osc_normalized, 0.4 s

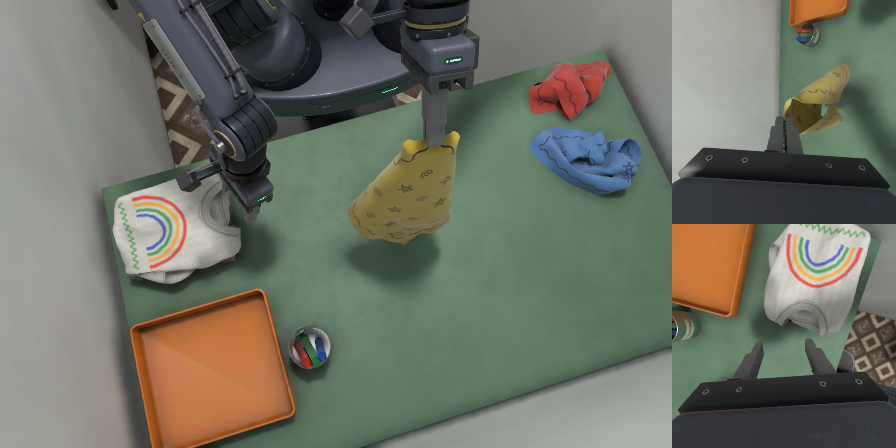R 358 -288 162, 9 -25 -97, -94 -34 0, 60. L 441 -11 432, 63 -8 -77, -77 5 -63, 2. Base. Camera 653 -196 984, -24 7 -97, 29 96 0

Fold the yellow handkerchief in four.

[0.001, -0.002, -0.001, 0.000, 0.000, 0.000, -0.09, -0.147, -0.056, -0.028, 0.024, 0.139, 0.346, 0.95, 0.000, 0.000, 0.000]
